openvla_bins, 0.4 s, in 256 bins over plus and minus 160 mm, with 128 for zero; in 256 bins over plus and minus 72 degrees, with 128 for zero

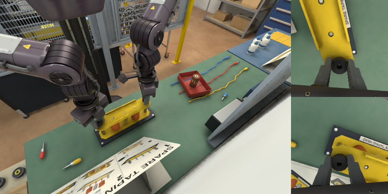R -179 96 513, -3 63 78, 53 -65 54, 27. L 0 9 590, -3 63 77, -22 -76 61, 27. Base. Camera 581, 3 -63 -78

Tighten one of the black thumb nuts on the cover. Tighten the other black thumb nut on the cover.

128 128 128 128 128 128 93 128 128 128 128 128 128 88 128 128 128
